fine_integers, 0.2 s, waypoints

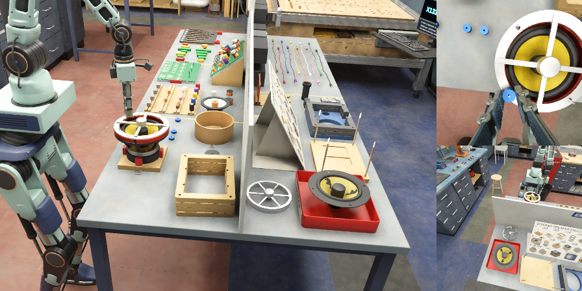R 337 63 169, 0 0 -100, 40 -92 0, 23. Base. Camera 757 -1196 831, -6 85 -53, 99 10 4
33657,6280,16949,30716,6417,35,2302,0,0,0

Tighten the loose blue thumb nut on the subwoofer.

33695,6582,17050,30954,5625,80,1352,1,-7,0
